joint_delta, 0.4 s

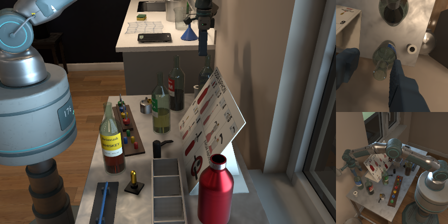R joints -26 57 56 -1 68 27, 683 316 280, 0 -1 -100, 1 100 -1, 55. Torso joints 306. Base. Camera 581 -978 707, -4 87 -50, 100 3 -1

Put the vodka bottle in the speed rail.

R510567431500500490500 B500500500
